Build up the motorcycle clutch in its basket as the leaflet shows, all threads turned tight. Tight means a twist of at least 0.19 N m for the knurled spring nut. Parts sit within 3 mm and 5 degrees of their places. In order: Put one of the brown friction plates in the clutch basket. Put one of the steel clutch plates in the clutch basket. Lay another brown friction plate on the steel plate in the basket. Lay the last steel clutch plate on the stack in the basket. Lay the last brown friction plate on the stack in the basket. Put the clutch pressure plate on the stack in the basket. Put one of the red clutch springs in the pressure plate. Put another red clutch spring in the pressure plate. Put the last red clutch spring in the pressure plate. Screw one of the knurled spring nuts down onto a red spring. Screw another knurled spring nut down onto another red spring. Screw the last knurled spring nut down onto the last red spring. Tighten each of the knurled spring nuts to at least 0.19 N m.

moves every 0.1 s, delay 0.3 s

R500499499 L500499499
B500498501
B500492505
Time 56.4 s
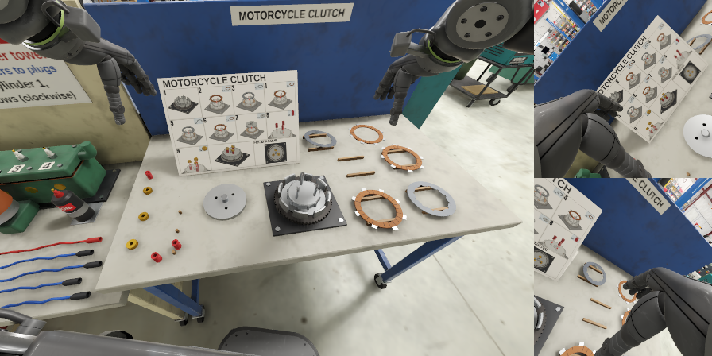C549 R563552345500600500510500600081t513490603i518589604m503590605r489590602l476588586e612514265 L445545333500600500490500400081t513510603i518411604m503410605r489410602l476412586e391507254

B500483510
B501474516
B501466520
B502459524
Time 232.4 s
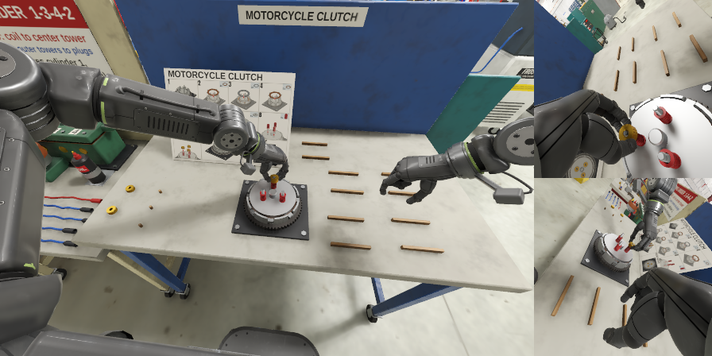C549 R575590316500600501410499543026t513512605i512566605m505537562r492534555l482533550e631547243 L507602340498600501404499472016t513473603i519445605m505444605r492464547l482465543e420535308

L499500500498559499500
L499500499498551499500e544505512
L499501498499544499500e547486510
L499500499500537500500e548465504
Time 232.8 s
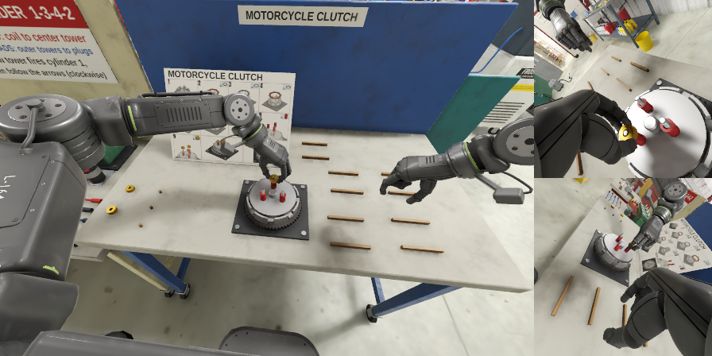C549 R575590316500600501410499543026t513512605i512566605m505537562r492534555l482533550e631547243 L507602341499600501410499544016t513473603i519445605m505444605r492464547l482465543e429549313

L498500500500523500500e536469501
Li499511496
L498500500
hold
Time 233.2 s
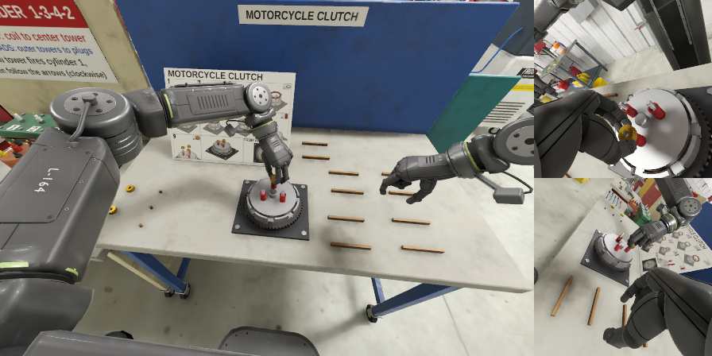C549 R574590316500600501410500543026t513512605i512566605m505537562r492534555l482533550e631547243 L507602341500600500446500584016t512474603i519446605m505445604r492464547l482465543e443541315

hold
L499500499501498501500t501486495i499508498m500508497
L499501499501496501500t500497499i500502499m500502499
L499501498500493500500t500501500i500499500m500499500
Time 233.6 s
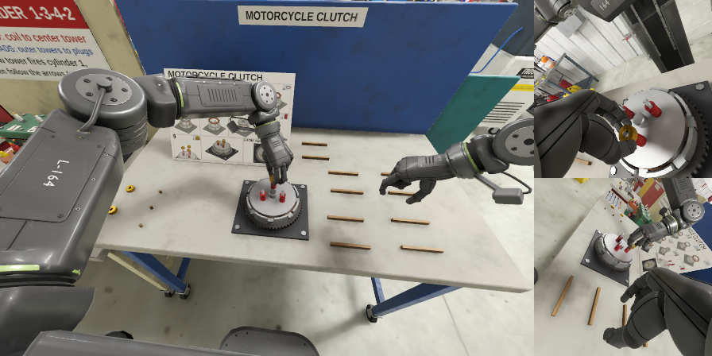C549 R574590316500600501410500543026t513512605i512566605m505537562r492534555l482533550e631547243 L507602341500600500449501586016t512474603i520445605m505445605r492464547l482465543e445540315

L499501498500488500500t500501500i500499500m500498500
L499501498500473500500t500501500i500498500m500498500e475502497
L499501498500457500500t500502500i500497500m500498500e458508494
L499499499500447499500m500498500
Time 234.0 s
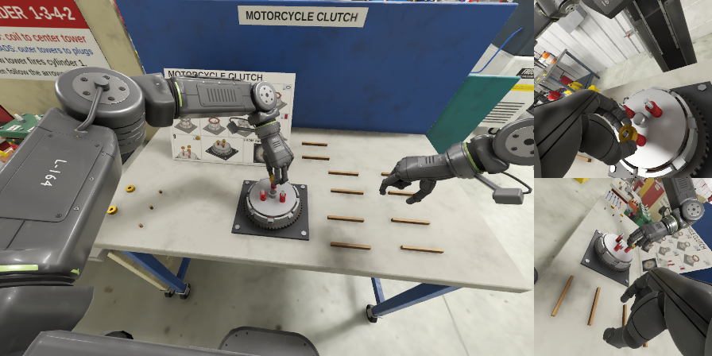C549 R574590316500600501410499543026t513512605i512566605m505537562r492534555l482533550e631547243 L507602341500600500444500583019t512476604i520444605m505444604r492464547l482465543e443539315

L499498499501443499500t501502500m500499500
L499498499501442499500t501503500r500500501l500501502
L500498498501443499500r500500503l500502502e487462485
L500498498500451498500t500502501r500501503l500501502e501460487
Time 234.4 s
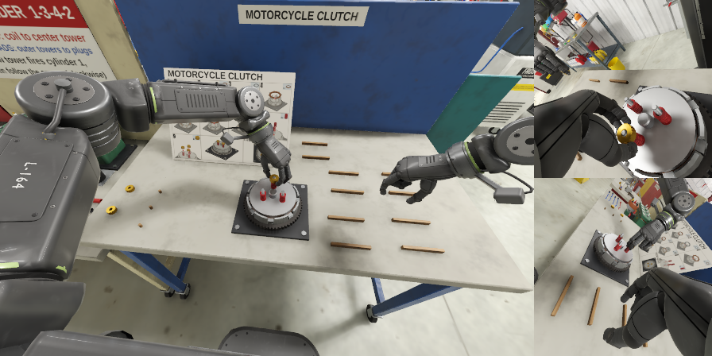C549 R575590316500600501410500543026t513512605i512566605m505537562r492534555l482533550e631547242 L507603341499600500410499543024t512478604i520442605m506441605r492464547l482465543e428538311

L501498498500460498500m500499501r500502505l501502503
L501499498500465499500r500501504l501501505e540443484
L499499499500469500500i500499500r500501504e547447483
L498498498500474500500e534466487
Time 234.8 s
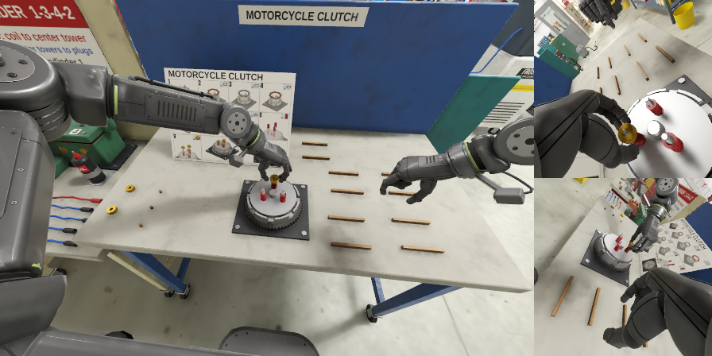C549 R575590316500600501410499543026t513512605i512566605m505537562r492534555l482533550e631547243 L507603341499600500403499478027t513480604i520441605m506441605r492465550l482466545e427523306

L499499498500479500500r500500502
L499500499500480499500
L499500500500480499500e481521509
L499499501501480499500e481523510
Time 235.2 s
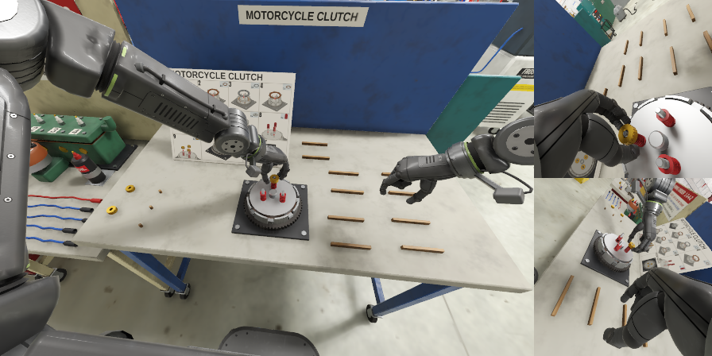C548 R574590316500600501410499543026t513512605i512566605m505537562r492534555l482533550e631547243 L507603340499600500417499444028t512481605i520440605m506440606r492466554l482467550e438509301

L500499500501476500500e485528512
L500499499501463500500e494529514
L499499499500451500500
L499499499501445499500
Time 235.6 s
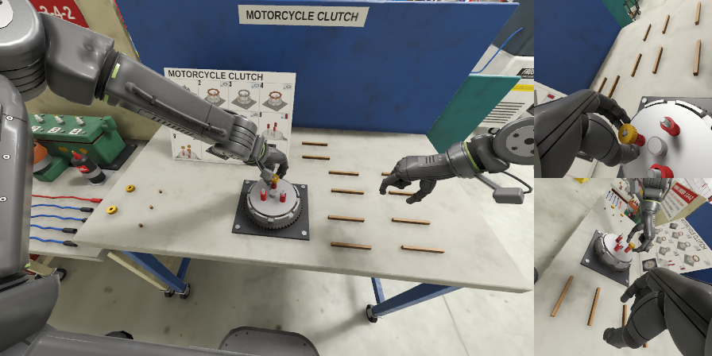C549 R575590316500600501410500543026t513512605i512566605m505537562r492534555l482533550e631547243 L507603340499600500433499425028t512481605i520440605m506440606r492466555l482467550e433516305

L499499499501450500500e536502508
L500499499501468500500
hold
L498500498
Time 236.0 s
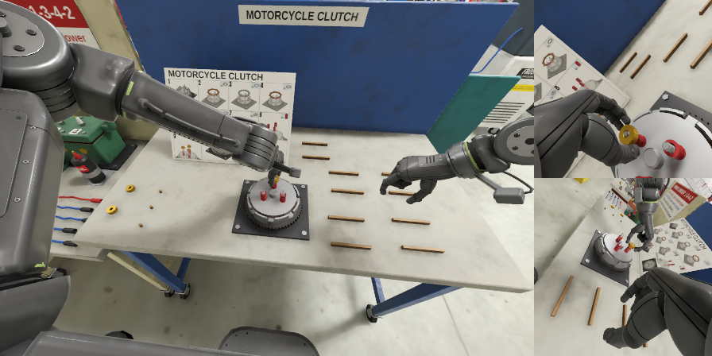C549 R575590316500600501410500543026t513512605i512566605m505537562r492534555l482533550e631547243 L507602341500600500487500401028t512481605i520440605m506440606r492466555l482467550e439522309

hold
hold
L511499505
L519499511
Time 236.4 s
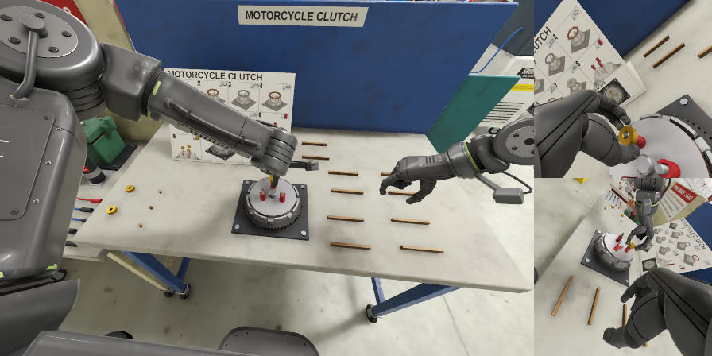C549 R574590316500600501410500543026t513512605i512566605m505537562r492534555l482533550e631547243 L507602341500600500506500400028t512481605i520440605m506440606r492466555l482467550e442522309

L503499512
L477499508e481498497
L463499495
L465499483
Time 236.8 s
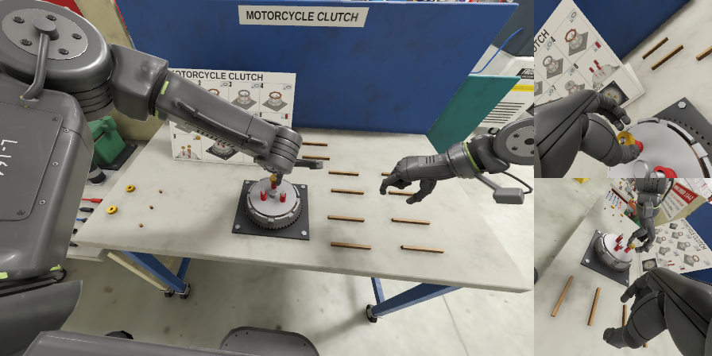C549 R575590316500600501410500543026t513512605i512566605m505537562r492534555l482533550e631547243 L511602343499600500506500400028t512481605i520440605m506440606r492466555l482467550e446523310

L485500477t492492499
L511500477t497497499
L533500487t499499500e533500505
L540500500e537503505
